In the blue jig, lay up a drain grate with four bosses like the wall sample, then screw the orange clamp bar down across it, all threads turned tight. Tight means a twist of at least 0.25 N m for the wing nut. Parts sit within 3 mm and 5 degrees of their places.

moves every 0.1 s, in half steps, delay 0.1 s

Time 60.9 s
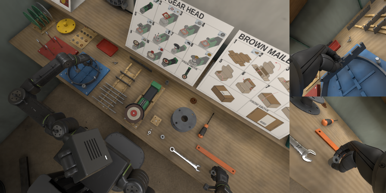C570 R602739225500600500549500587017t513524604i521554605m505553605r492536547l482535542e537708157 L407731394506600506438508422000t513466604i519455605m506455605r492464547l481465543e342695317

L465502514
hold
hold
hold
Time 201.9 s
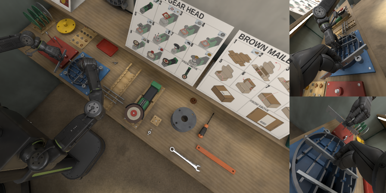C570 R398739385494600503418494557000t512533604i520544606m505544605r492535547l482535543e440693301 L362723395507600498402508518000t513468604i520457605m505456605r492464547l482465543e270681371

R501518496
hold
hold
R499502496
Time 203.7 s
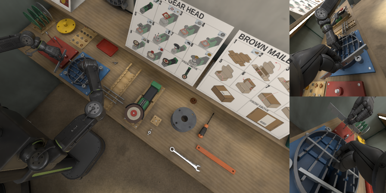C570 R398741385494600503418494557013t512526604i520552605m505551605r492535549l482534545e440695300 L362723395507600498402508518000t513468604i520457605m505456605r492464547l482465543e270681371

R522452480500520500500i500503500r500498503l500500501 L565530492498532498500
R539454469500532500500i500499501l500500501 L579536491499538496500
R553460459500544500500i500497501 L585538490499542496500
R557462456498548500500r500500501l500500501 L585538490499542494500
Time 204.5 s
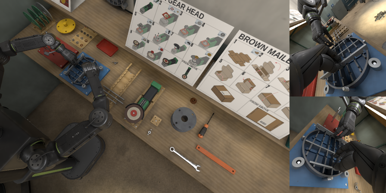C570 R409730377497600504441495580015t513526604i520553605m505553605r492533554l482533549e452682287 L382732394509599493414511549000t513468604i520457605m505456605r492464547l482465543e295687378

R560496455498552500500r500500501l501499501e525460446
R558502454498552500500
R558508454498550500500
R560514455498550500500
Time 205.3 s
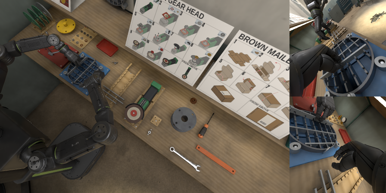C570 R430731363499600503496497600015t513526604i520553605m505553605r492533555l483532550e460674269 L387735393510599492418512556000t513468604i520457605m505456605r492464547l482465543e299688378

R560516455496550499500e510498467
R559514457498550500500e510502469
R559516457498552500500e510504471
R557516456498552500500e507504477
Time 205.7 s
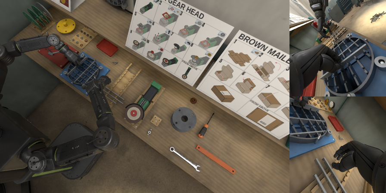C570 R439733356500600502524499597015t513526604i520553605m505553605r492533555l483532550e462674263 L387734393510599492418512556000t513468604i520457605m505456605r492464547l482465543e299688378

R557516456498550500500
R553514459498546500500
R538510471498532500500
hold
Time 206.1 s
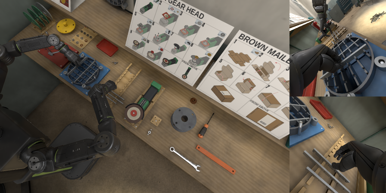C570 R449736349499600501550499587015t513526604i520553605m505553605r492533555l483532550e463675259 L387735393510599492418512556000t513468604i520457605m505456605r492464547l482465543e299688378

hold
hold
R498498498
hold
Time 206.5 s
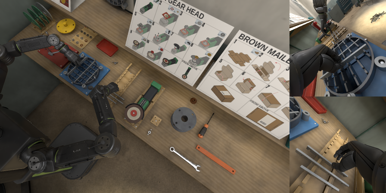C570 R451737347500600500556500583015t513526604i520553605m505553605r492533555l483532550e463675258 L387734393510599492418512556000t513468604i520457605m505456605r492464547l482465543e299688378

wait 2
R498518500500502500500
R496536499
R496548499
R496546499 Lt507465478i493523486m498518489
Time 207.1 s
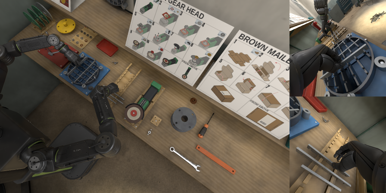C570 R451740348500600500557500582015t513526604i520553605m505553605r492533555l483532550e464676258 L387734393510599492418512556000t513468604i520457605m505456605r492464547l482465543e299688378

R498534500
hold
R498506498
Rt500501500i500497500m500498500
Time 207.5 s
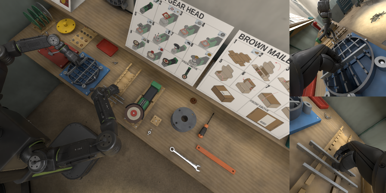C570 R451745348500600500557500582015t513526604i520553605m505553605r492533555l483532550e464679260 L387734393510599492418512556000t513467604i520457605m506456605r492464547l482465543e299688378

Rt500503500i500495500m500495500
Ri500495500
Rt500503500i500495500m500495500
Rt500503500i500495500m500495500
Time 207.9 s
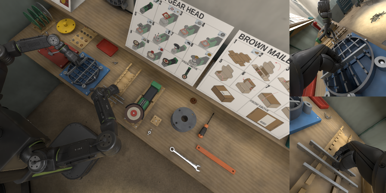C570 R451745348500600500557500582008t513528604i520548605m505548605r492533555l483532550e464679260 L387734393510599492418512556000t513467604i520457605m506456605r492464547l482465543e299688378

Rt500503501i500494500m500495500
Rt500503501i500499500m500500499
Rt500501500i499498499m500498499
Rt501515494i497490496m499491496r500500499l500500499
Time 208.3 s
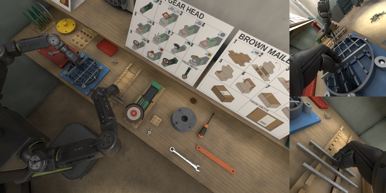C570 R451745348500600500557500582003t513530605i520545606m505546605r492533555l483532550e464679260 L387735393510599492418512556000t513467604i520457605m506456605r492464547l482465543e299688378

Rt504529484i496483492m498484492r500500498l500500498
Rt506538475i495479488m498481488r500500497
Ri495479488l501500498
Rt506537476i494477487m497480487r500500498l501500498
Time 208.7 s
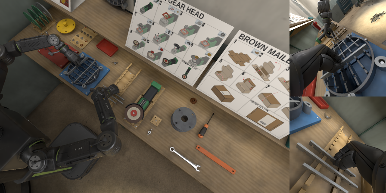C570 R451746348500600500557500582000t513533604i519544606m506544605r492533553l482533548e464679260 L387735393510599492418512556000t513467604i520457605m506456605r492464547l482465543e299688378

Ri494477488r500500498
Rr500500498l500500498
hold
Rr500500498l500500498
R496496497
R496486497 L498500498504494499500m498519487
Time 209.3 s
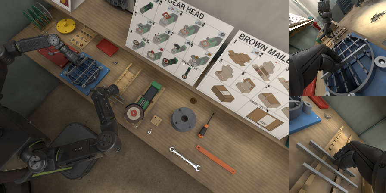C570 R451745348500600500557500582000t513533604i520544606m505544605r492533550l483533545e464679260 L387735393510599492418512556000t513467604i520457605m506456605r492464547l482465543e299688378

R496474497r499501498l500501499 L498502498507490497500
R498464498 L496506497507490497500
R498462498e496476499 L496510497
R498472498e498484500 L494512499
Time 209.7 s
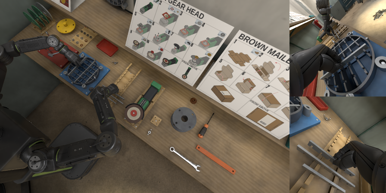C570 R451742348500600500557500582000t513533604i520543606m505544605r492534548l482534544e464678259 L387735393511599496416512552000t513468604i520457605m505456605r492464547l482465543e297688378

Rr500501499l500501499e497488504 L491514504
R500492498 L491512504
L493510503
R498496498 L496508499
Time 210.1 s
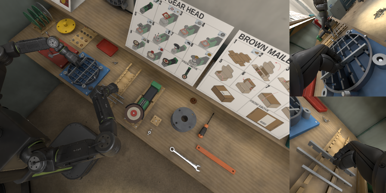C570 R451740348500600500557500582000t513533604i520543606m505544605r492535547l482535543e463676259 L386738394511599496415512552000t513468604i520457605m505456605r492464547l482465543e296689378

L498510498
Rr500501500 L498514498
L498518498
hold
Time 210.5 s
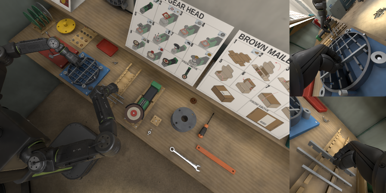C570 R451740348500600500557500582000t513533604i520543606m506544605r492535547l482535543e463676259 L385740394511599496415512552000t513468604i520457605m505456605r492464547l482465543e296690378

hold
hold
hold
R484486509500486498500 Lt504480492i496512495m499510495
R470474521500472498500 Lt501500500i500501500m500501500
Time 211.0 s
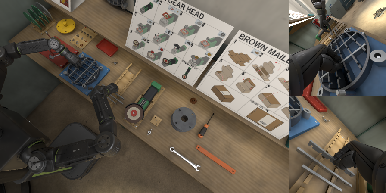C570 R451739348500600500557500582000t513533604i520543606m505544605r492535547l482535543e463676259 L385741394511599496415512552000t513468604i520457605m505456605r492464547l482465543e296690378

R457468530502460498500 L498498500t500501500i501499500m500499500
R453470534502454500500 Lt501501500i503499500m501499500
R448472535502450500500 L498498502t501501499i501498499m501498499
R448474535504450501500 L498496500t501502499i501498499m500497499
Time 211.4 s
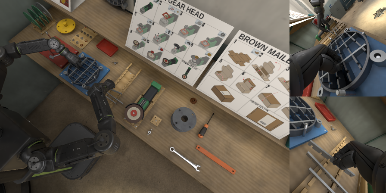C570 R445735352500600501538499592000t513533604i520543606m506544605r492535547l482535543e463674261 L385741394511599496415512552003t512470604i520454606m504454606r492464547l482465543e296690378

R446474534504450501500 L496496499t500506500i500492499m500493499r500500502l500502502
R448474535504450501500e488488528 L496492499t500504501m500492500r500501503l500501502
R448474535504450501500e488490530 L498476498i500495501m501493500r500502506l501501505
R448474535504452501500 L496458499500498500500i500499501l500500503
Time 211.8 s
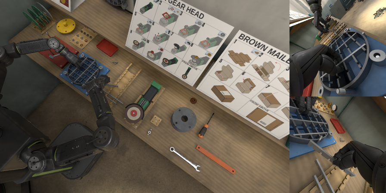C570 R436731358500600502512498599000t513533604i520543606m506544605r492535547l482535543e462673264 L385740394511599496415512552015t513475604i520447605m505447605r492465549l482466545e296690378

R449474533504452501500 L484442507500490502500t500499500
R449476533504452501500 L470434519502480502500m500501500r500500502l500500501
R448476535504450501500 L453440530501468504500m500503501r500500502l501501503e451462490
R448480535502450500500 L442448538501460504500m500503500r500500502
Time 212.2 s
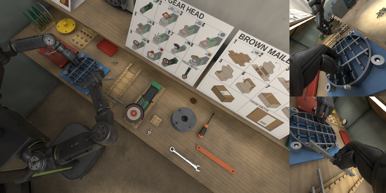C570 R428728364499600503485496599000t513533604i520543606m506544605r492535547l482535543e460673269 L382732396511599497412511546015t513474605i520447606m505445605r492466554l482466548e293687378

R448484535502450500500 L435464542499456504500m500502500l500500501
R449490533504450501500 L432476544499454504500
R448496535504450501500 L430486544501452506500
R449502533504450501500 L432490544501452506500
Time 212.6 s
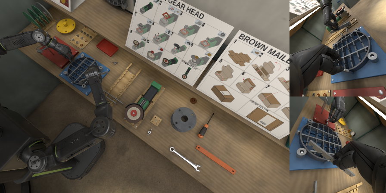C570 R420726370498600504459495591000t513533604i520543606m505544605r492535547l482535543e457676276 L372726403509600499403509524014t513474605i520447606m505447605r492466555l482467550e283682376

R449510533504450501500e471534557 L435492542501454506500
R449518533504450503500 L442494538499460504500
R450524535502452502500 L458494527499470504500
R451530533502452502500
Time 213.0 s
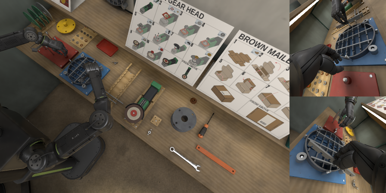C570 R412728376496600504436494576000t513533604i520543606m505544605r492535547l482535543e453681285 L362726410506600501400506500014t513474605i520447606m505447605r492466555l482467550e274681373

R455534530502458502500 L491496502
R463536523504464503500
R475526513504476501500
hold
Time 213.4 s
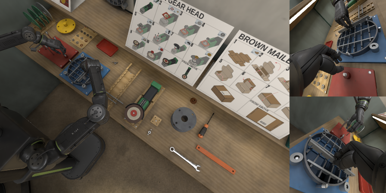C570 R405733381494600503420493560000t513533604i520543606m506544605r492535547l482535543e446689294 L360725411505600501400505495014t513474605i520447606m505447605r492466555l482467550e272681372

R496504499
hold
hold
hold
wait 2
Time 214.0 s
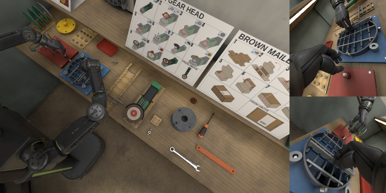C570 R404735381494600504418492557000t513533604i520543606m506544605r492535547l482535543e445691296 L360725411505600501400505495014t513474605i520447606m505447605r492466555l482467550e272681372

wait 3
R498504498502504500500
R496510497504506501500
R499514494
R504514491
R506512491
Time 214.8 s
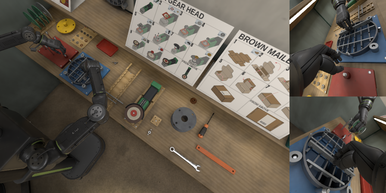C570 R404736381494600506419492558000t513533604i520543606m506544605r492535547l482535543e445691295 L360725411505600501400505495014t513474605i520447606m505447605r492466555l482467550e272681372

R505510495
R503510496
R501512496
R501514496
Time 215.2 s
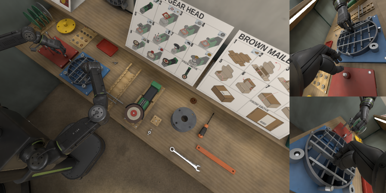C570 R405739381494600506419491559000t513533604i520543606m506544605r492535547l482535543e446693295 L360725411505600501400505495014t513474605i520447606m505447605r492466555l482467550e272681372

R501516496
R501512496
hold
R501502496
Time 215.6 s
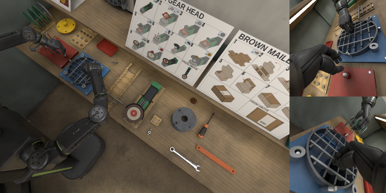C570 R405741381494600506419491559000t513533604i520544606m506544605r492535547l482535543e446694295 L360725411505600501400505495014t513474605i520447606m505447605r492466555l482467550e272681372

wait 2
Rt503520491i497488495m499489494
Rt500499500i500499500m500499500
R501498496i499501500m500501500
R501496494t499499500i498502500m498502500
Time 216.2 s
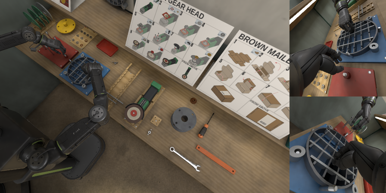C570 R405741381494600506419491559000t514532604i522544606m507545606r492535547l482535543e446694295 L360725411505600501400505495014t513474605i520447606m505447605r492466555l482467550e272681372

Rt500499500i500502500m499502500
R503496494t500498500i500502500m500502500
Rt500494500i500509499m500507499r500500502l500500502
R503492494t500496500i500509499r500499503l500499503
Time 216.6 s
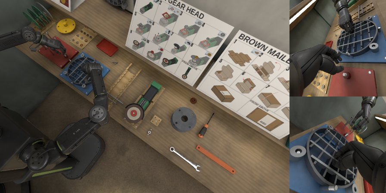C570 R405741381494600506419491559005t513530604i521547606m506548606r492535547l482535543e446694294 L360725411505600501400505495014t513474605i520447606m505447605r492466555l482467550e272681372

R503476494500502500500i499507498m499504499r500497504l500498505e503478496
R506458491500508498500i499501500m499500500r500499505e507472493
R518446481500520498500i500498500m500499500l500500502e521456476
R530444469498532498500r500501503l501500501 Le504494501
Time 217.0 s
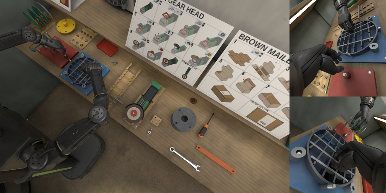C570 R406738380494600506420492559016t513526604i520555605m505553605r492533552l482533548e447692294 L360725411505600501400505495014t513474605i520447606m505447605r492466555l482467550e272681372

R540448461498542500500r500500502l501500501
R545454456498546500500
R546468454498550500500l500500501
R546480454498550500500l500500501
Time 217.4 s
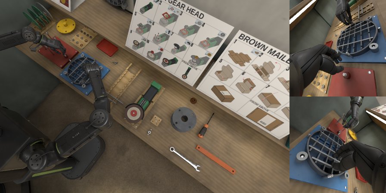C570 R411730375496600506433493574015t513526604i520553605m506553605r492534555l482533549e453683286 L360725411505600501400505495014t513474605i520447606m505447605r492466555l482467550e272680372

R548492454498550500500
R548498454498550500500
R548502452496550499500
R548506452496552501500e513464452
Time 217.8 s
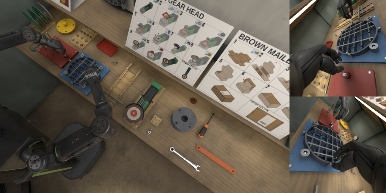C570 R419728368498600506456494590015t513526604i520553605m506553605r492534555l482533550e457677276 L360725411505600501400505495014t513474605i520447606m505447605r492466555l482467550e272680372

R548510452496552501500e513474454
R548512454498552502500e513482456
R548514454498550502500e512490460
R548514454498550502500
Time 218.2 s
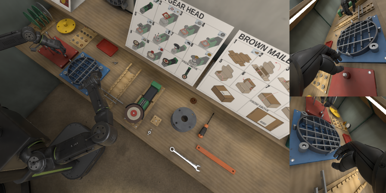C570 R426729361500600504483496598015t513526604i520553605m506553605r492534555l482533550e460672268 L360725411505600501400505495014t513474605i520447606m505447605r492466555l482467550e273680372

R548516454496550501500
R548516454496552499500
R548516454496552499500
R548516454498552500500
